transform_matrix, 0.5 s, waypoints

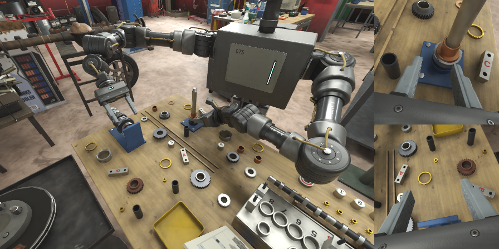R 556 -322 215, 19 73 -65, 97 -25 0, 67. L 279 -155 86, -19 -81 -56, -97 22 0, 41. Base. Camera 853 143 618, -63 -40 -67, -54 84 0
right matrix: 0.167 0.967 0.192 0.556 0.633 -0.254 0.732 -0.322 0.756 -0.001 -0.654 0.215; gripper: 0.067
left matrix: -0.124 -0.975 -0.187 0.279 -0.545 0.224 -0.808 -0.155 0.829 0.001 -0.559 0.086; gripper: 0.041
base: 0.000 0.000 0.000

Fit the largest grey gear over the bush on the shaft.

right matrix: 0.166 0.968 0.189 0.556 0.634 -0.251 0.731 -0.321 0.755 -0.001 -0.656 0.215
left matrix: 0.241 -0.924 0.298 0.425 -0.575 -0.383 -0.723 -0.061 0.782 0.003 -0.623 0.089; gripper: 0.095
